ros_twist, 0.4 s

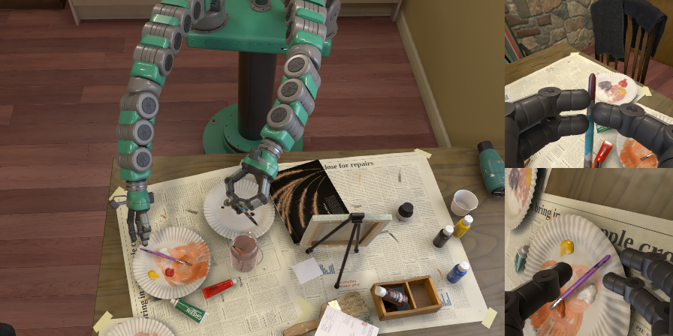R 989 -289 57, 70 12 -70, -54 -56 -63, 34, tips 0 -23 146, 12 35 147, -12 20 146. L 1014 -8 340, 84 -44 -31, -50 -85 -18, 1, tips 0 11 130, 12 -7 130, -12 -7 130. Camera 1603 33 1365, -56 -1 -83, -7 100 3

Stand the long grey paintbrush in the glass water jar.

right_twist: {linear: {x: -0.089, y: -0.006, z: 0.124}, angular: {x: -0.12, y: 0.02, z: 0.09}}
right_gripper: {position: 0.042}
right_thumb: {thumb_x: 0.000, thumb_y: 0.000, thumb_z: 0.000}
right_index: {index_x: 0.000, index_y: -0.014, index_z: 0.000}
right_middle: {middle_x: 0.000, middle_y: 0.003, middle_z: 0.001}
left_twist: {linear: {x: 0.054, y: -0.029, z: -0.110}, angular: {x: -0.09, y: -0.01, z: 0.10}}
left_gripper: {position: 0.000}
left_thumb: {thumb_x: 0.000, thumb_y: 0.000, thumb_z: 0.000}
left_index: {index_x: 0.000, index_y: 0.000, index_z: 0.000}
left_middle: {middle_x: 0.000, middle_y: 0.000, middle_z: 0.000}
